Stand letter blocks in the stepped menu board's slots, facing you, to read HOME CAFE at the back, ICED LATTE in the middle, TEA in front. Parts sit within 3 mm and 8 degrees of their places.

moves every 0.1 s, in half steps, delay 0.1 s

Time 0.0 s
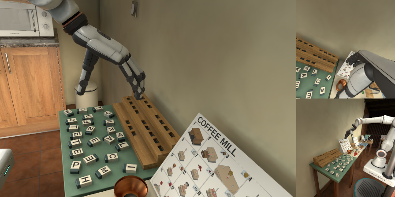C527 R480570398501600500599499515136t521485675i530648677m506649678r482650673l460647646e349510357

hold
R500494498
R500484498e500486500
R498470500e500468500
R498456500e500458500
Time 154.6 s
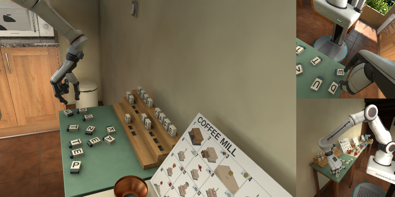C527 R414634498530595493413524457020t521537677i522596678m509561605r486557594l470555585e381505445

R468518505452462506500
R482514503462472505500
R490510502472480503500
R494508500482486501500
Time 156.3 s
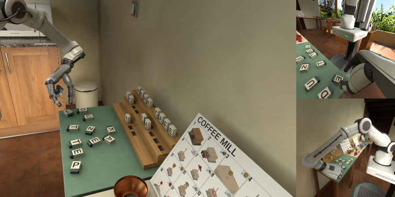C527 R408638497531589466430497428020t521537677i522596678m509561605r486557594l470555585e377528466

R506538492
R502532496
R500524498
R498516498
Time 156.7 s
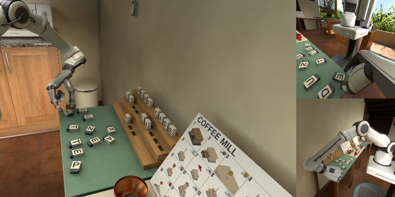C527 R409646496531588465430496429020t521537677i522596678m509561605r486557594l470555585e379533468

hold
R498500498
hold
hold
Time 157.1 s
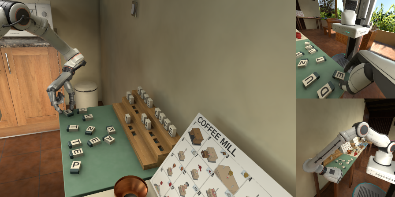C527 R409648497531588465430497429020t522538677i522596678m509561605r486557594l470555585e379534468

Rt499506500i499495500
hold
Rt499506500i500494500
Rt500506500i501494500
Rt499502499i500497499
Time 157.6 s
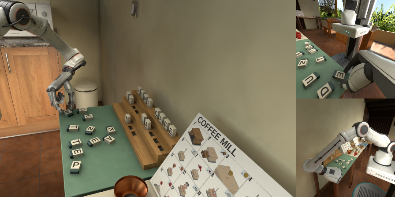C527 R409648497531588465430497429013t522542677i521591679m509561605r486557594l470555585e379534468

Rt500506498i501495498m500500499r500500499l500500499
Rt500509497i501491497m500500495r500500496l500500496
Rt500508498i501493499l501500496
R504490496502502500500t499505499i500496499m500500495r500500496l501501496
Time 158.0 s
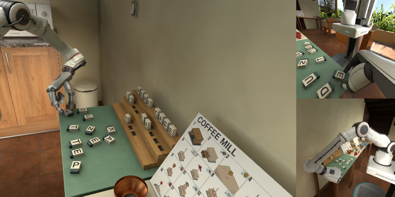C527 R409648497531588465430497429011t522543677i522590678m509562602r486557591l470555582e379534468

R508476496506504498500m500500495r500500496l501501496
R522464495516512497500t500505499r500500496
R538458493526522497500t501505499m500500496r500501497l500501497
R558454490538532497500t501506499i501495499m500501497r499501498
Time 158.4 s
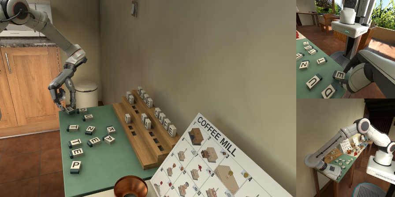C527 R412643496531590471426504433012t521543677i521590678m509562597r486557586l470556578e380528465

R577452487550540494500t501507498i501494498m500501497r499501498l500501498
R589454485556546492500t501508498i501493498m500501497r500501497l500501498
R599454486560548492500t501509498i501492498m500501496r500501497l500501497
R603458486558546494500t501510498i501491498r500501497
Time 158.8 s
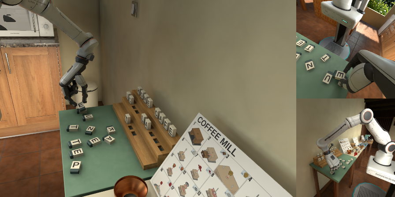C527 R430634495531595496410528466012t522543677i522590678m510563593r486558583l469558575e387509447

R609462484558546492500i501490498m500500497r500501497l500501498
R611468486558544492500r500502498
R615470486558546490500
R609474488556546490500r499502499
